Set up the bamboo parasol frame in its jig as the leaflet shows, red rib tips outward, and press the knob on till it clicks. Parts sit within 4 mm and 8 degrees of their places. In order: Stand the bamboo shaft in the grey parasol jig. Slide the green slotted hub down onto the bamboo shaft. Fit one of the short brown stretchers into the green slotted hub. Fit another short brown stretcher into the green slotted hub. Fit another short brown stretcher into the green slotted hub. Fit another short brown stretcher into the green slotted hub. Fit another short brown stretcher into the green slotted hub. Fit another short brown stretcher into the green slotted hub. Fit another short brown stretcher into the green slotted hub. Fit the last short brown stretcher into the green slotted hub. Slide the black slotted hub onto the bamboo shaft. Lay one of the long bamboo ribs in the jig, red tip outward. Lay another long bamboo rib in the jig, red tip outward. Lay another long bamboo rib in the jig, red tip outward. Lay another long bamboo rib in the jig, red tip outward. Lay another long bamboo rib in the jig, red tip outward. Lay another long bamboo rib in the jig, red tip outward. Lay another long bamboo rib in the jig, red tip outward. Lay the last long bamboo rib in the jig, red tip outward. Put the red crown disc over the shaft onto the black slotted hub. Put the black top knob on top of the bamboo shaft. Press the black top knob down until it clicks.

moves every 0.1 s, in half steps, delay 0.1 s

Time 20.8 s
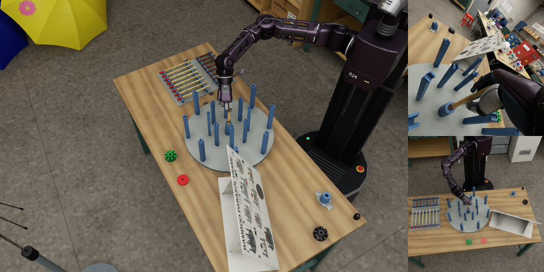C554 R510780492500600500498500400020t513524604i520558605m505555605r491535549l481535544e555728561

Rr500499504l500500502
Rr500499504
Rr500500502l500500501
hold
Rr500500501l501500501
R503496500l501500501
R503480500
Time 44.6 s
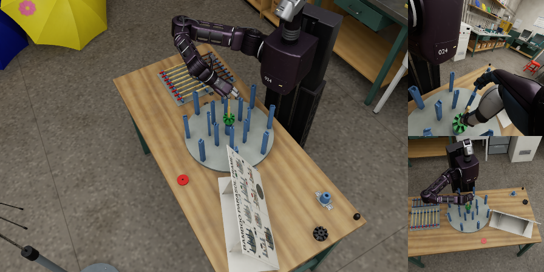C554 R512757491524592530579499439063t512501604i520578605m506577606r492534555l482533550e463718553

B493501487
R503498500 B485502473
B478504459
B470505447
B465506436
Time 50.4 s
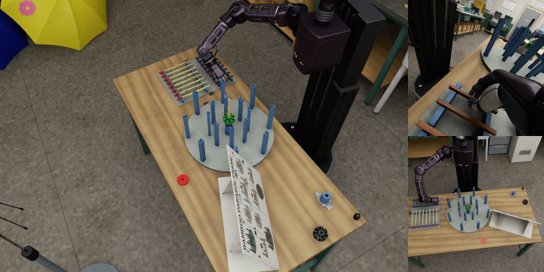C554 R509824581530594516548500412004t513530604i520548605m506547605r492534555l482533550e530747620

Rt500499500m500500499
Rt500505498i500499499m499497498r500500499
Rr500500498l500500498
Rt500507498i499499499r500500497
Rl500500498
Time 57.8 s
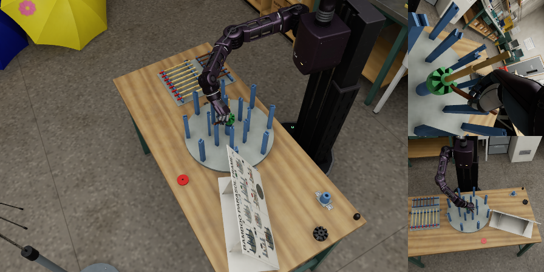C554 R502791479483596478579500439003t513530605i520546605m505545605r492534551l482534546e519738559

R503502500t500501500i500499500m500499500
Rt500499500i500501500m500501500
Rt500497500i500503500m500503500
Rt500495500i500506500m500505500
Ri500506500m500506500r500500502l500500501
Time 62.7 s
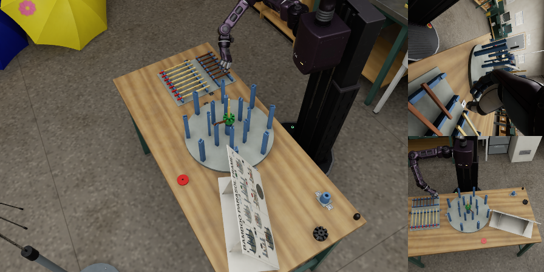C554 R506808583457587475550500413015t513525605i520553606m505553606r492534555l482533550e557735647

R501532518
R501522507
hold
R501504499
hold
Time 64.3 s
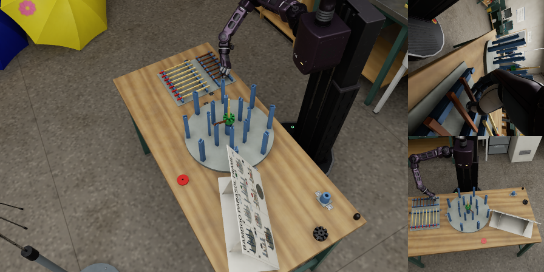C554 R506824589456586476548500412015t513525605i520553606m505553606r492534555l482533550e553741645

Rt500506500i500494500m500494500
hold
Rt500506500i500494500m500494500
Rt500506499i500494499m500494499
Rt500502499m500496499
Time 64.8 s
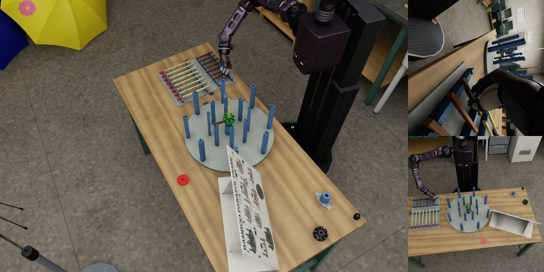C554 R506824589456586476548500412004t513530605i520547606m505547606r492534555l482533550e553741645

Rt500506498i499498499m500497498r500500499l500500499
Rr500500498l500500498
Rr500500497
Rl500500498
hold
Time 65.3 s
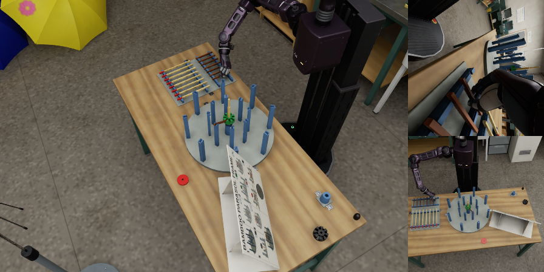C554 R506824589456586476548500412003t512531605i520547605m505546606r492534553l482533548e553741645

hold
R500474497t501505498r500501499l500501499
R500448492501502499500
R506426469501508496500
R510418442503516492500
R513414419504524487500
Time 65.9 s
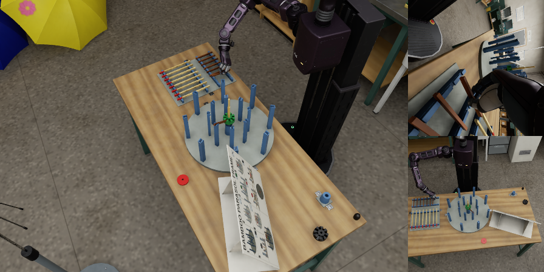C554 R506816587456587477546500411003t513531604i520547605m505546605r492535551l482534547e556738647

R513414411503528486500
R514414410503528486500
R516414408503528486500
R516416408504528484500
R514416407503530483500
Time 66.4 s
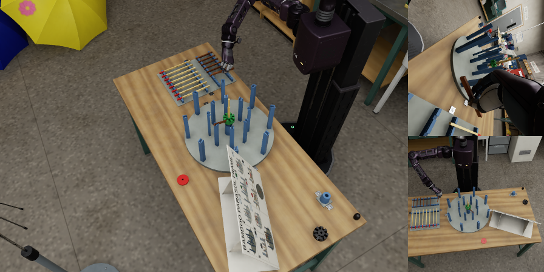C554 R509795567462592489526499403003t513531604i520547606m505546605r492535551l482534547e552733645

R514420404501530484500e435464446
R516426400499532484500e432458438
R517436395497532483500
R517442393497534483500
R517446390496534482500
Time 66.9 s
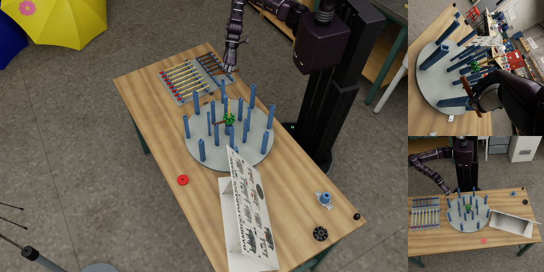C554 R513776543473596499500499400003t513531604i520547606m505546605r492535551l482534547e536724631

R519448385494536480500
R519450385493536482500
R519450388494536483500
R519450388494534483500e471460385
R520450387494536483500e480458381
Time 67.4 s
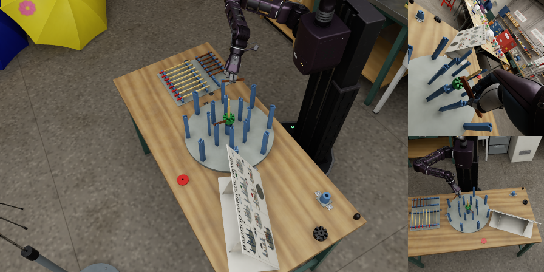C554 R517763516489599501470497405003t513531604i520547606m505546605r492535551l482534547e522716605

R519454388494536483500e490464383
R519458388493536482500e499472385
R519480397493532484500
R516512411493526487500
R511560443494516494500
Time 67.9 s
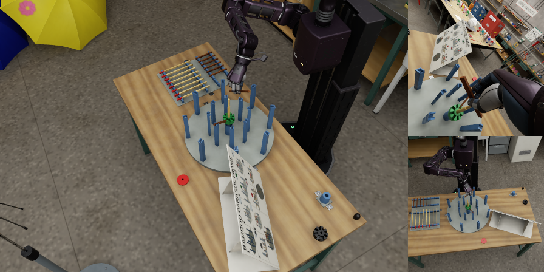C554 R522753489504600497443500418003t513531604i520547606m505546605r492535551l482534547e519708576

R504596476496504499500
R503610497e489562491
R501600501500496500500
R503584500
R504564499500498500500
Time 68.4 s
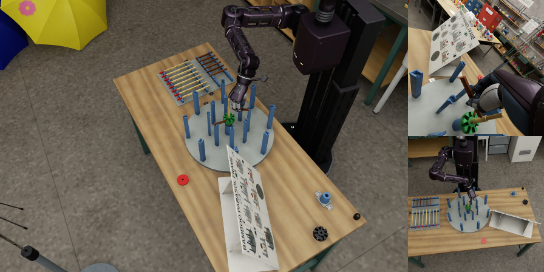C554 R523774481507600495439500421003t513531604i520547606m505546605r492535551l482534547e518720567

R504544499
R503526500
R501512499
hold
Rt500504499i500497499
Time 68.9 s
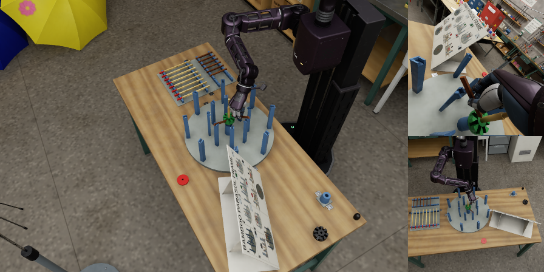C554 R523784481507600495440500420003t513531604i520547606m505546605r492535551l482534547e517727567

hold
hold
hold
R501502501497496500500
R501504501496492501500
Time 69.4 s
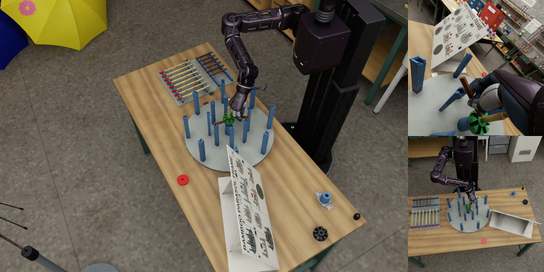C554 R523784481507600495440500420003t513531604i520546605m505546605r492535551l482534547e517727566

R504506501496492501500
R504506499497494500500
hold
R501502499
hold
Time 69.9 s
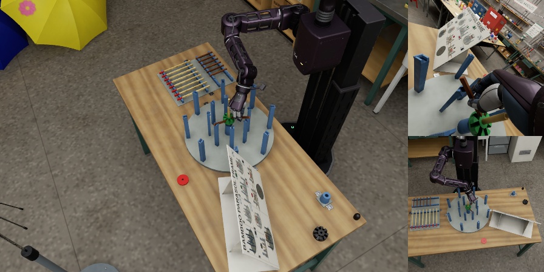C554 R524786481507599492444498417003t513531604i520546605m505546605r492535551l482534547e517729568

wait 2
R503502500500504500500
R501504499500508503500
R501510499
R501514499
R503516500
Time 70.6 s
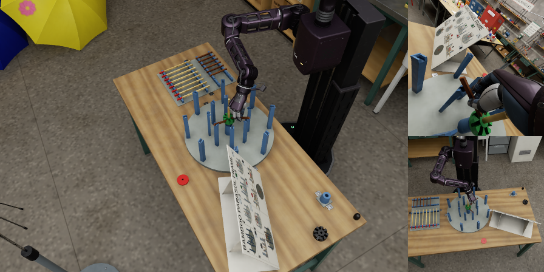C554 R523787481506599492441497419003t513531604i520546605m505546605r492535551l482534547e517730568

R503512500
R503508500
hold
hold
R501500499
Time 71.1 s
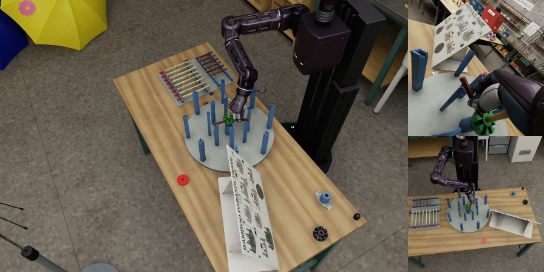C554 R523790481506599492441497419003t513531604i520546605m505546605r492535551l482534547e517732568

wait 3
R503502500
R503504500
R503506500
R501504499t500504499i499498499m500498499
R501502499t500501500i500499500m500499500
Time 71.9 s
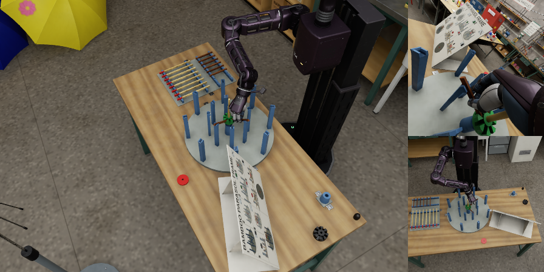C554 R523791481506599492441497419003t513531604i520546605m505546605r492535551l482534547e517732568

Rt500499500i500501500m500501500
Rt500497500i500503500m500503500
Rt500495500i500505500m500505500
Rt500495500i500506500m500506500r500500502l500500501
Rt500498500i500504500r500499502l501499502
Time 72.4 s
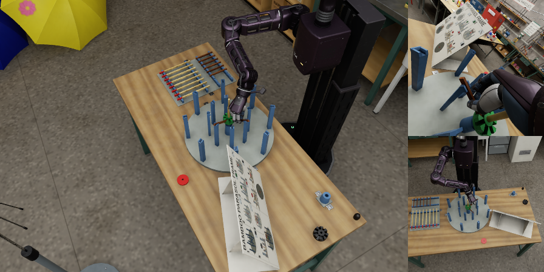C554 R523791481506599492441497419011t513527605i520550605m505550606r492535551l482534547e517733568

Rr500499503l501499502
Rr500500502l500500501
Rr500500502l500500502
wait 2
R503476500e499476499
R503448500
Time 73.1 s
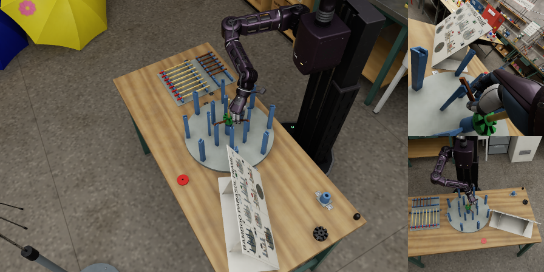C554 R523791481506599492441497419015t513526605i520553605m505553606r492534555l482533550e517733568

R501416501
R500400506501502499500
R494392528501512496500e504426533
R487406555501522496500e506432554
R477430582500532494500
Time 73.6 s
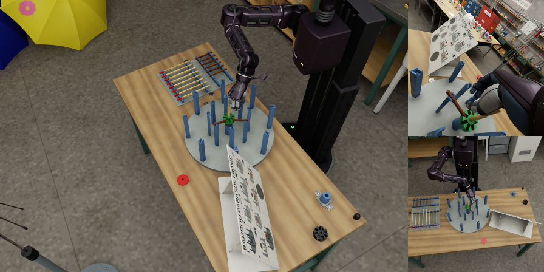C554 R522769485507599492437498423015t513526605i520553605m505553606r492534556l482533550e517719571

R473458598499536496500
R471496607499540496500
R471522610497542497500
R471540610497542497500e513520598
R471544610496542499500e521508592
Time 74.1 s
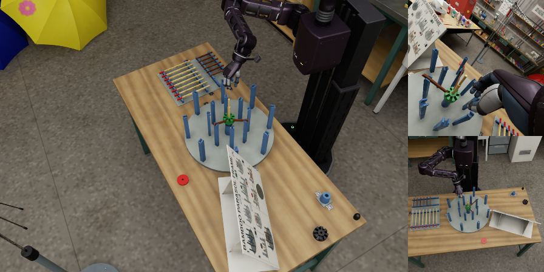C554 R515764510507599487415499447015t513526605i520553605m505553606r492534556l482533550e519714592

R471544610496542499500e528506591
R473544609496542499500
R471544610496542499500
R473544612497542497500
R473542609497542497500
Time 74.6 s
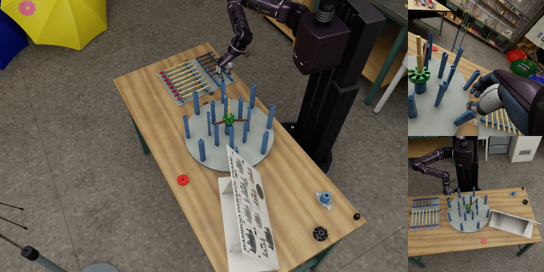C554 R508775537503598481402499480015t513526605i520553605m505553606r492534556l482533550e526720615

R473542609496542499500e554528576
R471542610496542499500
R473542609497542500500
R471542607497542500500
R473544609497542503500
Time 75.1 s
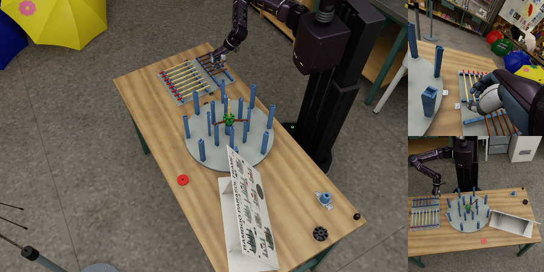C554 R500786565497597477401500516015t513526605i520553605m505553606r492534556l482533550e539728634

R471542607496542504500
R473540606496542504500
R471540607497542503500
R471542610497542503500
R471542607497542503500
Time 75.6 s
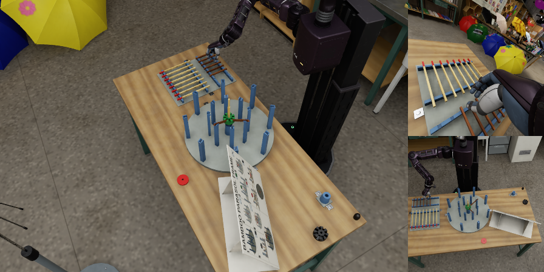C554 R493797592486596476413500550015t513526605i520553605m505553606r492534556l482533550e553733645

R471542607496542504500e521500513
R471542607497542506500
R473540606499540504500
R476538598497538503500
R477534588497536503500
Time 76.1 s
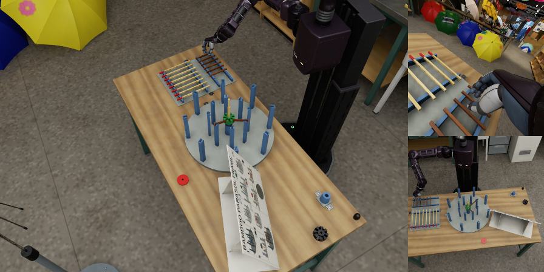C554 R485807619475595480436500577015t513526605i520553605m505553606r492534556l482533550e558734648

R483532568499528501500
R487530549499520501500
R491524528500512503500
R497518511501506501500
R500508503
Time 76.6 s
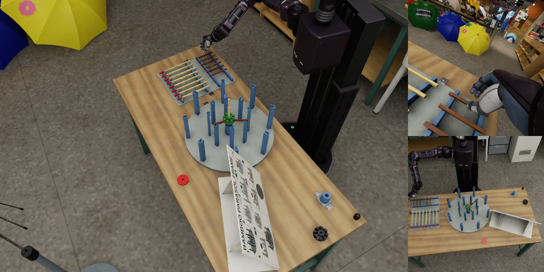C554 R481815633470594483451500587015t513526605i520553605m505553606r492534556l482533550e556736647

R501502499
R501500499
hold
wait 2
R500514500
R499530501
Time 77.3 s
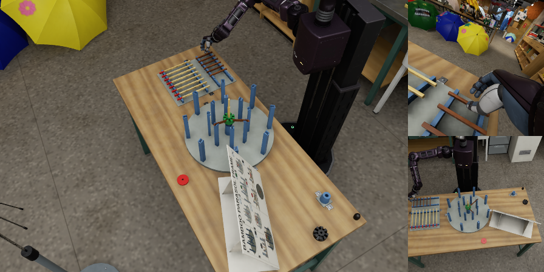C554 R481816633470594483451500587015t513526605i520553605m505553606r492534556l482533550e555737647

R499538501500502500500
R499534499
R500524497
R501514499
R501506499
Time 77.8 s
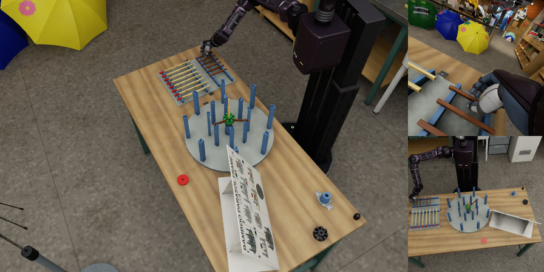C554 R481824634470594484452500588015t513526605i520553605m505553606r492534556l482533550e552739644

hold
hold
Rt500505500i500495500m500494500
hold
Rt500505500i500494500m500494500
Rt500505500i500494500m500494500
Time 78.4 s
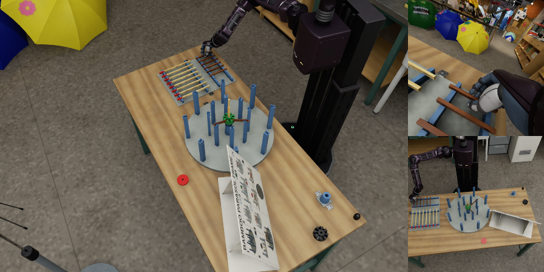C554 R481824634470594484452500588008t513529605i520550606m505549606r492534556l482533550e551740644

Rt500505500i500494500m500494500
Rt500502499i499498499m500498499
Rt500506497i499498498m499497497r500500498l500500499
Rl500500498
Rr500500497
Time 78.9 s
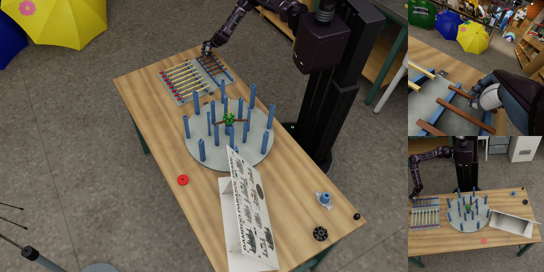C554 R481824634470594484452500588003t513531605i520546606m506546606r492534555l482533550e551740644

Rt501505499l500500498
hold
Rm500497499r500501498l500501498
hold
hold
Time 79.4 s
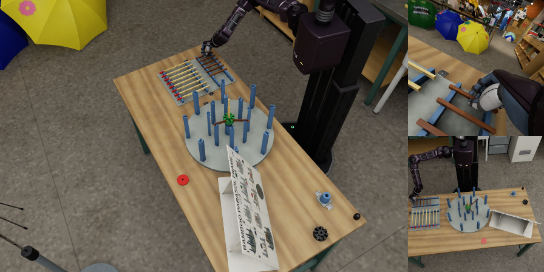C554 R481824634470594484452500588003t513531605i520547605m505546606r492534551l482534547e551740644

R501476499
R501452493500496500500
R504436467503486497500
R509438441507476496500
R510444417508468494500e500482503
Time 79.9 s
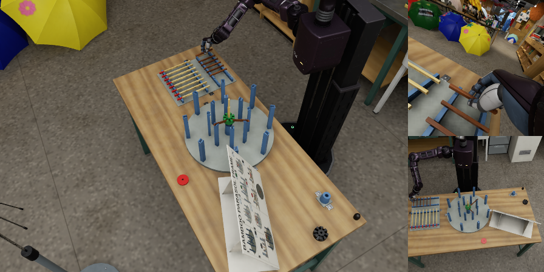C554 R482815630472595483447500585003t513531605i520547605m505546606r492535551l482534546e554737646

R510452411510464493500
R510454405510460493500
R512456407510460493500
R513454405510460493500
R512454407510460493500
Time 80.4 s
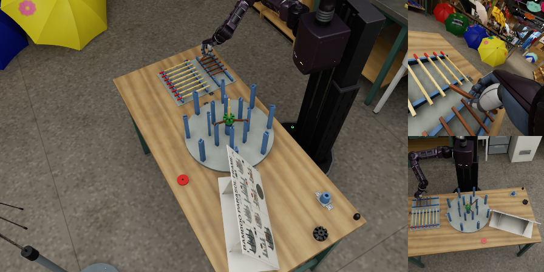C554 R485804608483597484423497564003t513531605i520547605m505546606r492535551l482534546e553734645

R512454407510462493500
R512454407510462493500e463484474
R512454407510462493500e460480472
R512454407510462493500e459478465
R513454405510462493500e456476459
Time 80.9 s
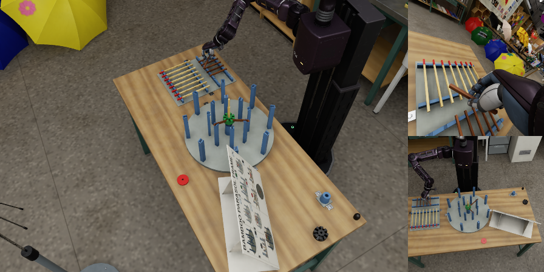C554 R487792585493599489406497535003t513531605i520547605m505546606r492535551l482534546e545731640

R513454405511460494500
R513456405511460494500
R513454405511462497500e456462448
R514454407510462501500e459454442
R516454405510462504500e463442438
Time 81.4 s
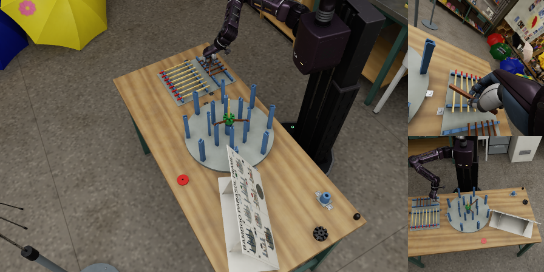C554 R490781563499600498400499502003t513531605i520547605m505546606r492535551l482534546e534724628

R516454405511460506500e468440433
R514454407511462506500e472448432
R514454407511462506500e476458433
R516454405511462503500e479462431
R517454407511462503500e483464432
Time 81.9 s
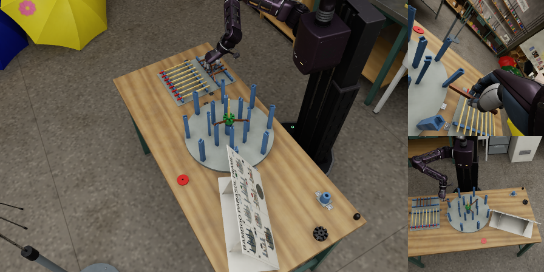C554 R494770540494600507405496469003t513531605i520547605m505546606r492535551l482534546e526711612

R517452404511460506500e487464431
R517454407511460506500e492468429
R516454405511460506500e494470429
R516454408510462504500e499472431
R516460408510464504500e500476429
